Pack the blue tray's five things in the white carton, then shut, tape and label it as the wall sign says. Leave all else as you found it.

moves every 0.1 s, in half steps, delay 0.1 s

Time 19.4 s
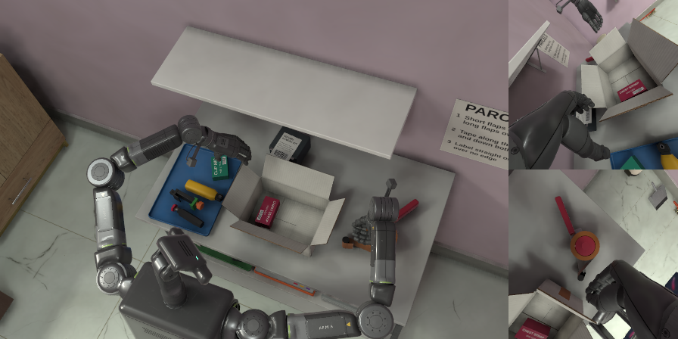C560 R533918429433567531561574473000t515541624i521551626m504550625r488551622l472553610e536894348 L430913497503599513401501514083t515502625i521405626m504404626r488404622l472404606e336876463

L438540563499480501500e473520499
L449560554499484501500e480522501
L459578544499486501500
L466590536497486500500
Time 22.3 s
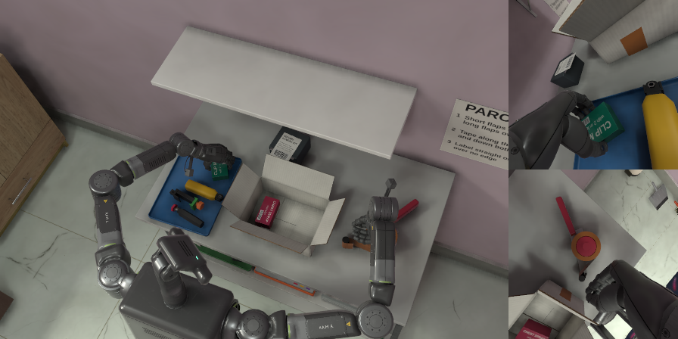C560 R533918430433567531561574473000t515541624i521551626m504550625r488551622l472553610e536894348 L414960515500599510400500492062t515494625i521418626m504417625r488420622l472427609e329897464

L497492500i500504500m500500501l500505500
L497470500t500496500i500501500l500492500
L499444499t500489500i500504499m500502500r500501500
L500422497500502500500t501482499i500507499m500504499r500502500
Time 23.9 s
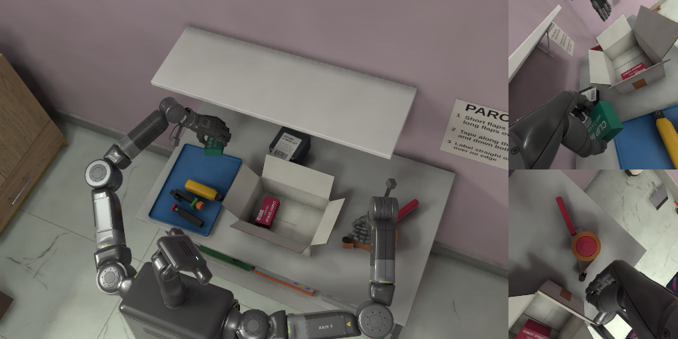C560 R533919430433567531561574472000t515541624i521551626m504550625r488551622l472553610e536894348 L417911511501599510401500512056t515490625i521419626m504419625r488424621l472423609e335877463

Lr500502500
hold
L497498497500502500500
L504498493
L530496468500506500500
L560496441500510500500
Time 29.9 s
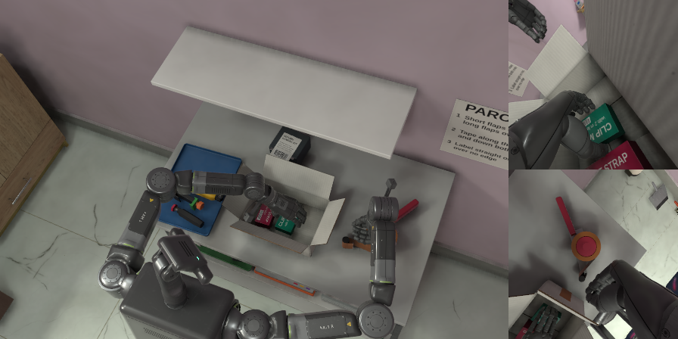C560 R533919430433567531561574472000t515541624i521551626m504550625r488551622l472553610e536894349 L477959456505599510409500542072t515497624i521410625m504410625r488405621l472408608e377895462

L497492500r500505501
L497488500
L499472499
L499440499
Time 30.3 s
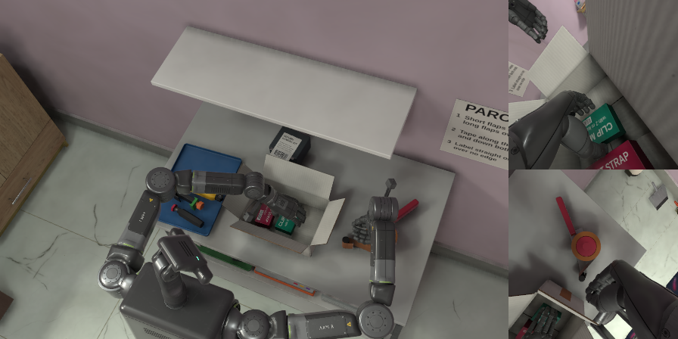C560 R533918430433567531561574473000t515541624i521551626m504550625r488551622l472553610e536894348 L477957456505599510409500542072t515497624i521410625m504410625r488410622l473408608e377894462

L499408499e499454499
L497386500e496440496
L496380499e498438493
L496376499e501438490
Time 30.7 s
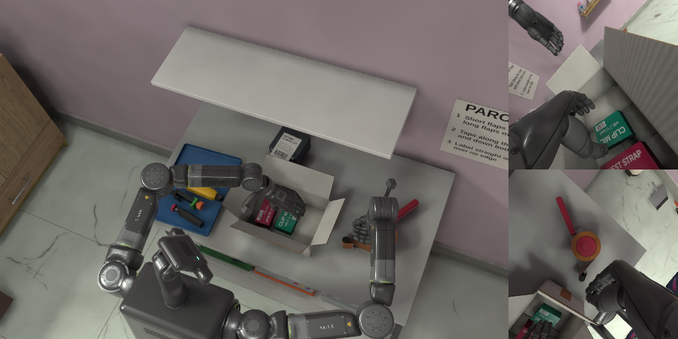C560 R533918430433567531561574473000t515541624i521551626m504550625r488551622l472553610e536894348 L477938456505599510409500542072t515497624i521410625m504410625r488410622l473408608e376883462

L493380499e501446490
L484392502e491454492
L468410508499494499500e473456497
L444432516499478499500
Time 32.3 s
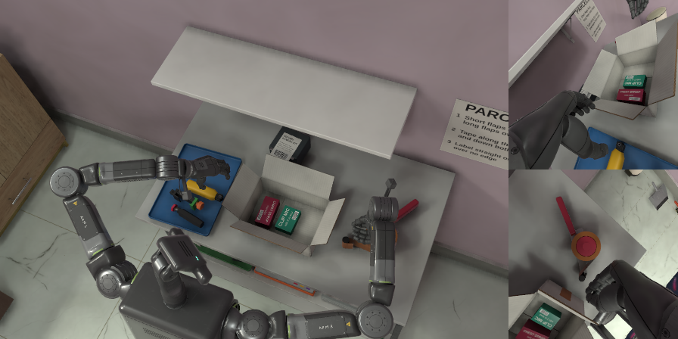C560 R533918430433567531561574473000t515541624i521551626m504550625r488551622l472553610e536894349 L414913475507599510412510454072t515497624i521410625m504410625r488410622l473408608e311864449

L412548524498462496500
L423566521497464497500
L431578518497466497500
L435582516499468499500
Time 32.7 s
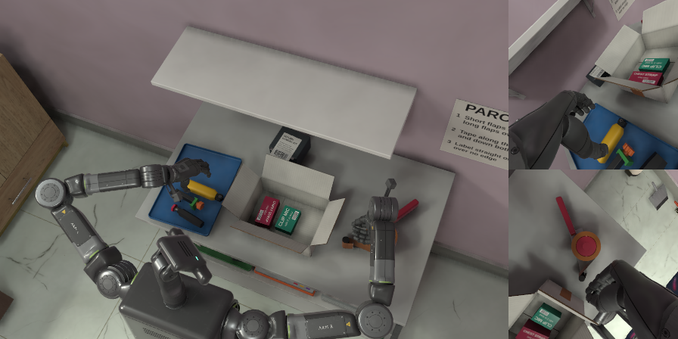C560 R533918430433567531561574473000t515541624i521551626m504550625r488551622l472553610e536894349 L399925479507599509426512434072t515497624i521410625m504410625r488410622l473408608e299872445

L437586518500468497500e466544484
L437586518498468496500
L444576513498470496500
L461552510499480499500
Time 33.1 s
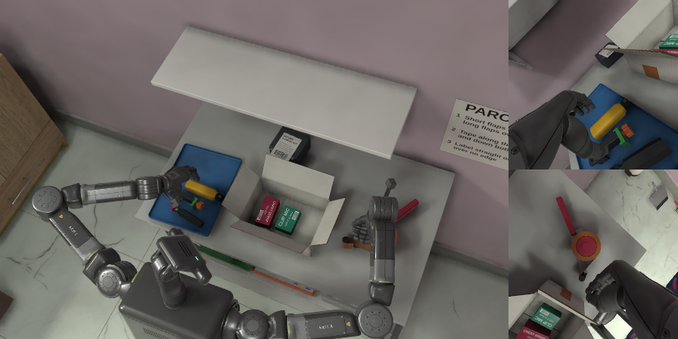C560 R533918430433567531561574473000t515541624i521551626m504550625r488551622l472553610e536894349 L387941483508599510442512420072t515497624i521410625m504410625r488410622l473408608e293881441

L479526505500490500500
L493508502
hold
hold
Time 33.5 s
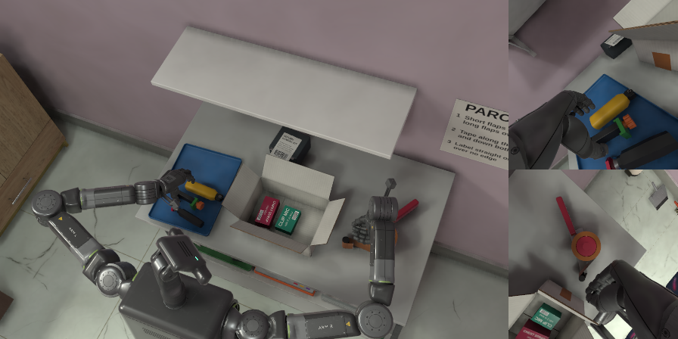C560 R533918430433567531561574473000t515541624i521551626m504550625r488551622l472553610e536894349 L385945484507599510445512417072t515497624i521410625m504410625r488410622l473408608e292883441

hold
L499502499t500496500i500505500m500504500r500504500l500504501
L499506499500498500500t500495500m500505500l500505501
L499510499i500505500m500505500r500505500l500505501
L499510499t500496500i500505500m500505500r500505500l500505500
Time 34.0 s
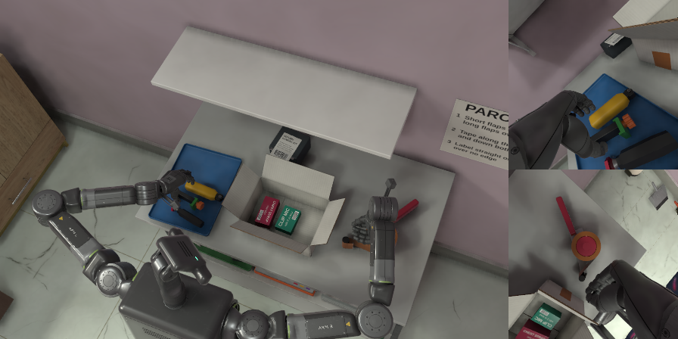C560 R533918430433567531561574473000t515541624i521551626m504550625r488551622l472553610e536894349 L385946484507599510446512417063t515492624i521415625m504415625r488414622l473413609e292884441

L499508499t500496500i500505500m500505500r500505500l500505500
L499508499t500496500i500505500m500505500r500505500
L499510499t500496500i500505500m500505500r500505500l500504500
L499510499t500496500i500505500m500505500r500505500l500504500
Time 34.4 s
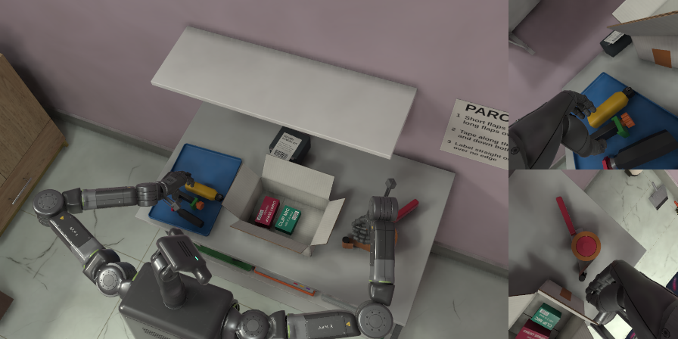C560 R533918430433567531561574473000t515541624i521551626m504550625r488551622l472553610e536894349 L385948484507599510446512417053t515488624i521421625m504420626r488420622l473418609e292884442

L499510499t500496500i500505500m500505500r500505500l500504500
L499508499t500496500i500505500m500505500r500505500l500504500e497514500
L499510499t500496500i500505500m500505500r500505500l500504500
L499512499t500496500i500505500m500505500r500505500l500504500
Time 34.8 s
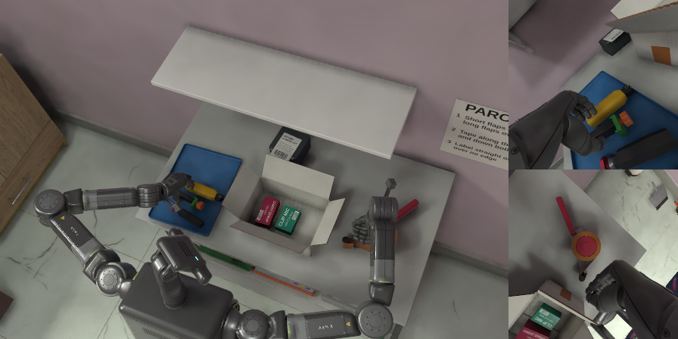C560 R533919430433567531561574472000t515541624i521551626m504550625r488551622l472553610e536894349 L385951483507599510446512417042t515483624i521427625m504427625r488426622l473424609e292887442

L499526499t500495500i500505500m500505500r500505500l500505500
L499542499t500495500i500505500m500505500r500505500l500505500
L499544499t500495500i500505500m500505500r499505500l500505500
L499532499t500495500i500505500m500506500r499505500l500505500
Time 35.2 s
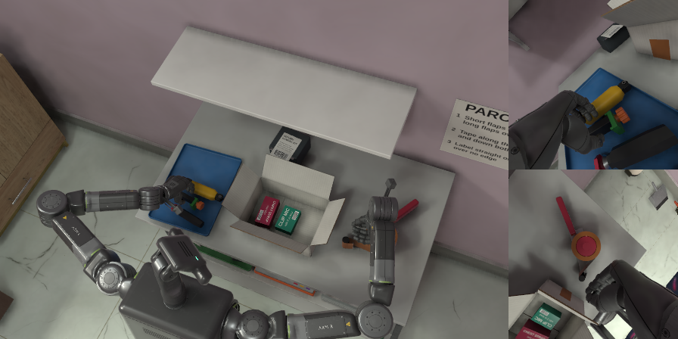C560 R533918430433567531561574473000t515541624i521551626m504550625r488551622l472553610e536894349 L385957484507599510446512417030t515478624i521433625m504433626r488432622l473430609e293889443

L499514499t500495500i500505500m500506500r500505500l500505500
Lt500495500i500505500m500505500r500506500l500505500
Lt500495500i500505500m500506500r500506500l500505500
Lt500495500i500505500m500506500r500506500l500505500
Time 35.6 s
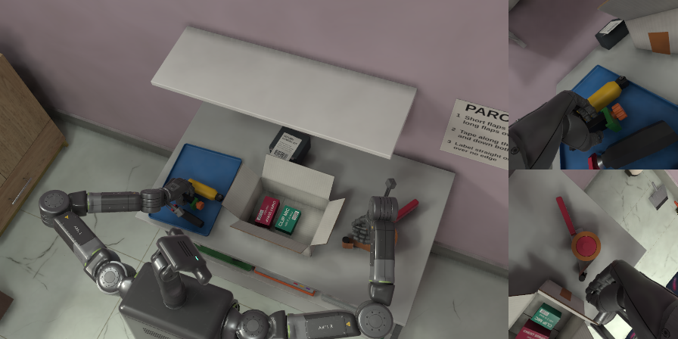C560 R533918430433567531561574473000t515541624i521551626m504550625r488551622l472553610e536894349 L385959483507599510446512417018t515472625i521439626m504440626r487439622l472436609e293890443

Lt500495500i500505500m500506500r500506500l500505500
Lt500495500i500506500m500506500r500506500l500505500
Lt500499500i500506500m500500499r500506500l500506500
Lt500493498i500503499m500502499r500502499l500507500
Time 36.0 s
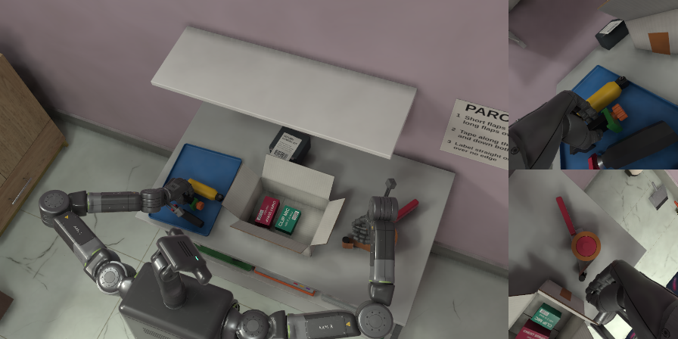C560 R533918430433567531561574473000t515541624i521551626m504550625r488551622l472553610e536894349 L385959484507599510446512417012t515471625i521444626m504444626r487445622l472442609e293890443

L499500499t501486496i499505497m501503498r501503499
Lt501479493i499507496m501505498r501503499
Li499509496r501502499
Lt501480494m500506498r500502499l501501500
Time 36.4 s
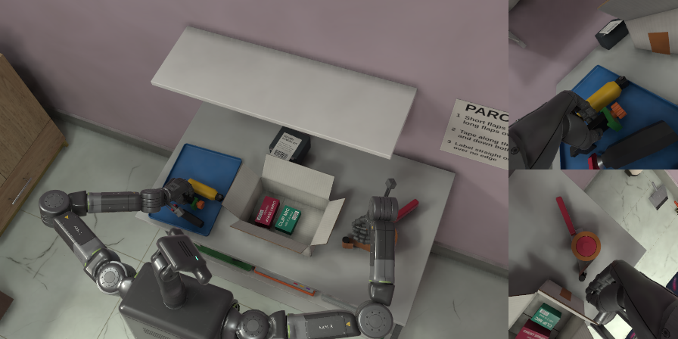C560 R533918430433567531561574472000t515541624i521551626m504550625r488551622l472553610e536894349 L385959483507599510446512417010t516469624i521443626m504444625r488446622l472447609e293890444

Lt500481494i499511496r500502499
L499494499
L500470500m500506497l500501499
L501442499500502500500
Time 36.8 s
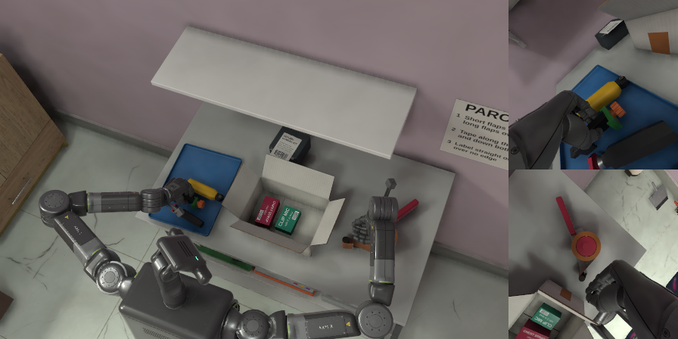C560 R533918430433567531561574472000t515541624i521551626m504550625r488551622l472553610e536894349 L385958483507599510446512417010t516469625i520443626m504445626r487446622l473448609e293890443

L508416497500508500500e491466489
L515406492500518500500
L529400492500530500500
L541396489500540500500
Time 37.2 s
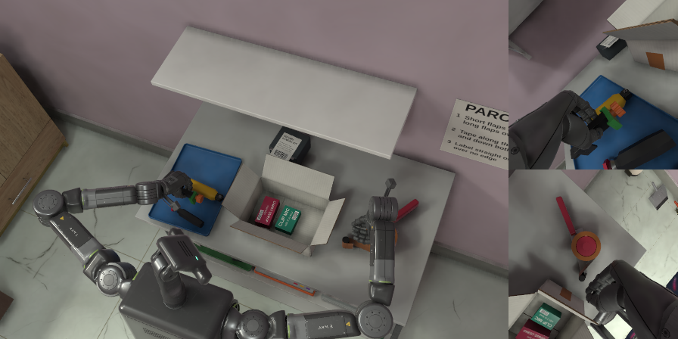C560 R533918430433567531561574473000t515541624i521551626m504550625r488551622l472553610e536894349 L388942483508599509438512423010t516469625i520443626m503445625r487447622l473449609e292883441

L548392487500546500500t499482494i500511496
L549390486501548499500e519454506
L549390486501546499500e526452510
L546396486500544500500e530458515
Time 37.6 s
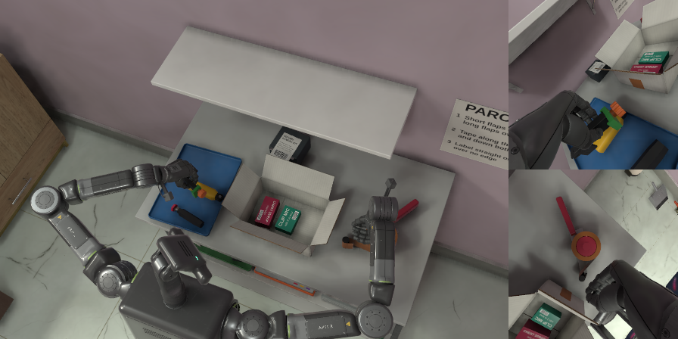C560 R533918430433567531561574473000t515541624i521551626m504550625r488551622l472553610e536894349 L397921480511599507417513445010t516469625i520443626m503445625r487447622l473449609e296875443

L534424488500534500500e526472513
L518456492499520499500
L506480497499508499500t498482494
hold
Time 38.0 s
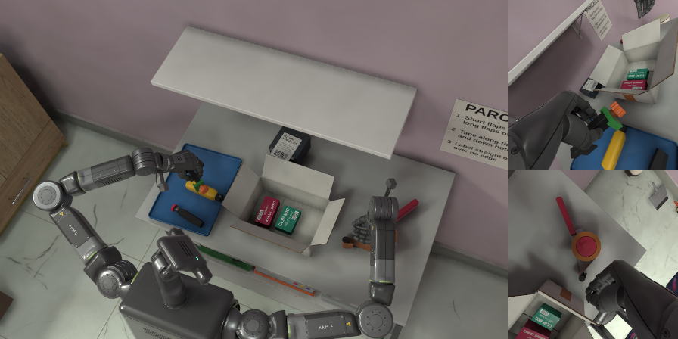C560 R533918430433567531561574473000t515541624i521551626m504550625r488551622l472553610e536894349 L402911479512599505410513459010t516469625i520443626m503445625r487447622l473449609e299871444

hold
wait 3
L496500499
hold
hold
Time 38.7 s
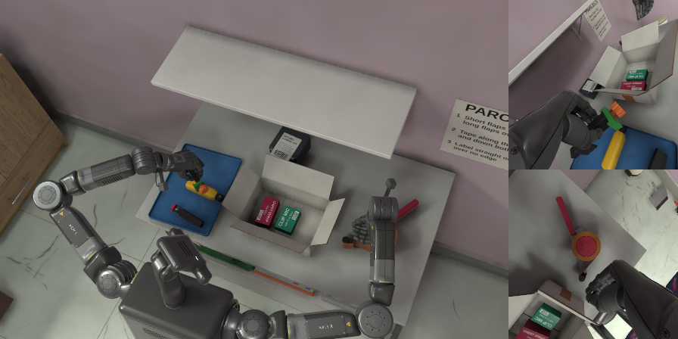C560 R533918430433567531561574473000t515541624i521551626m504550625r488551622l472553610e536894348 L402911479512599505410512459010t516469625i520443626m503445625r487447622l473449609e299872444

hold
L542496487500520500500t497482494
L583494476500538500500
L614496469500550500500e594482558
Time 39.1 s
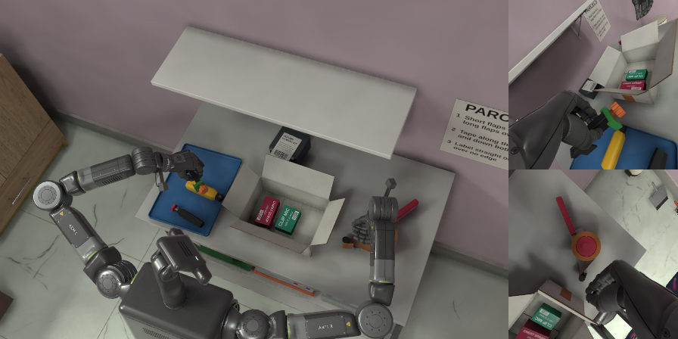C560 R533918430433567531561574473000t515541624i521551626m504550625r488551622l472553610e536894349 L406911478512599504407512466010t516469625i520443626m503445625r487447622l472449609e305870448

L616496469501552499500e599488555
L614496469501552499500
L612492468501552499500
L609496468500550500500
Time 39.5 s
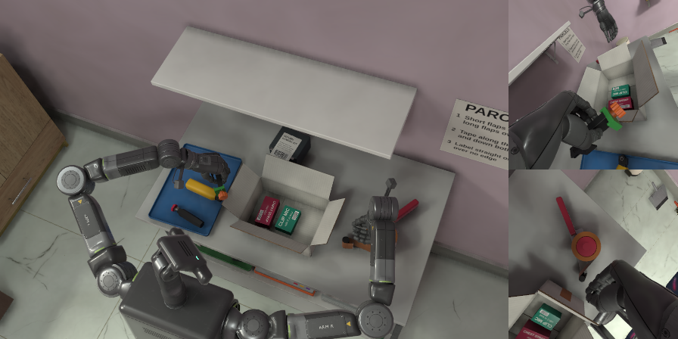C560 R533918430433567531561574473000t515541624i521551626m504550625r488551622l472553610e536894348 L428911472512599500401512499010t515469625i520443626m503445625r487446622l472448609e325870458

L611496469501552499500e627522537
L601506471500552497500e623526527
L590518474500548497500
L567542478500532500500
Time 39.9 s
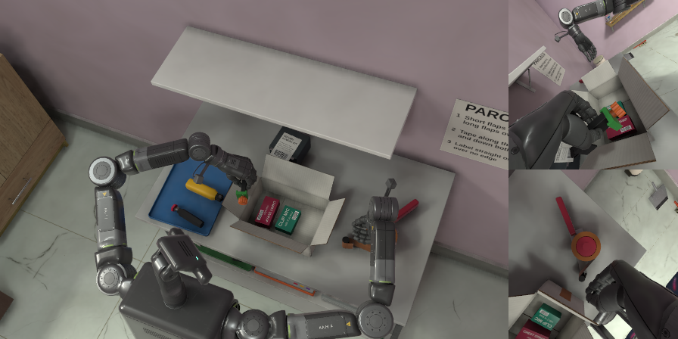C560 R533919430433567531561574472000t515541624i521551626m504550625r488551622l472553610e536894348 L449912466512599496406512532010t515469625i520443626m503445625r487446622l472448609e348875464

L548562484
L527580489
L511590494e513544507
L504590496e506542505
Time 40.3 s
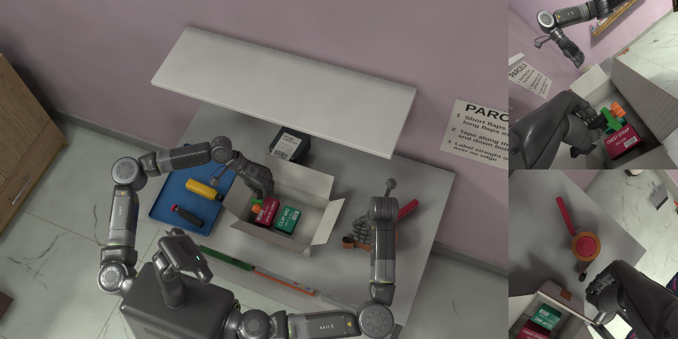C560 R533918430433567531561574473000t515541624i521551626m504550625r488551622l472553610e536894348 L458925463511599495410512542010t515469625i520443626m503445625r487446622l472448609e356883466

L500586497e504540504
L500576497e504540504
L497568497e503538503
L497556497e504532501
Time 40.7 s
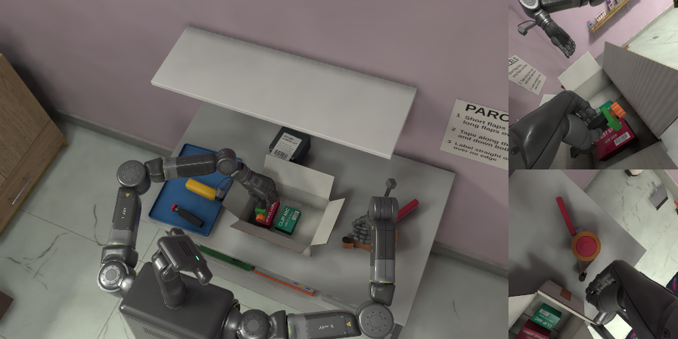C560 R533919430433567531561574473000t515541624i521551626m504550625r488551622l472553610e536894348 L459941463511599495410512541010t515469625i520443626m503445625r487446622l472448609e357890466

L497542500e504526501
L497522500e503514500
L497508500e503506500
hold
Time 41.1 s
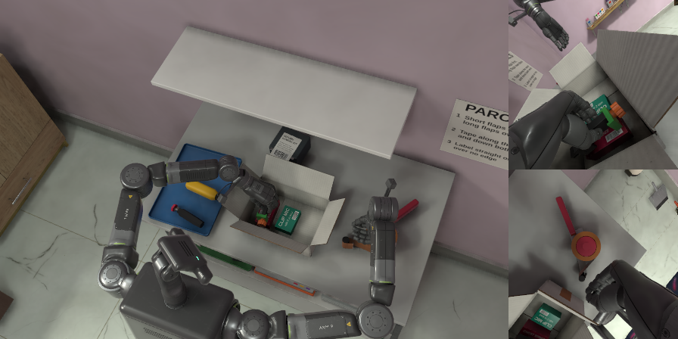C560 R533919430433567531561574472000t515541624i521551626m504550625r488551622l472553610e536894348 L459949463511599495410512541010t515469625i520443626m503445625r487446622l472448609e357893466

hold
hold
Lt496482494m501506497r500501500
L499496499
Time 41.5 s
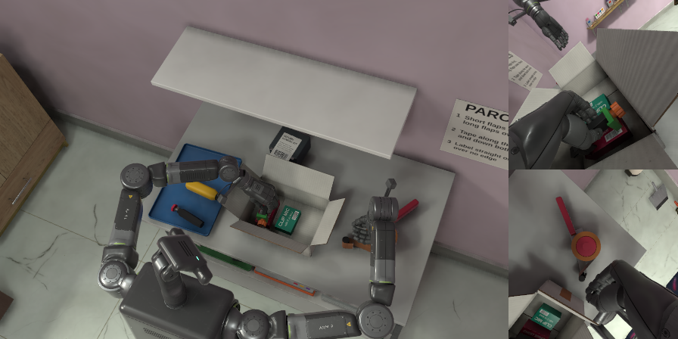C560 R533918430433567531561574473000t515541624i521551626m504550625r488551622l472553610e536894348 L459949463511599495410512541010t515469625i520443626m503445625r487446622l472448609e357893466

L499494499
hold
hold
hold
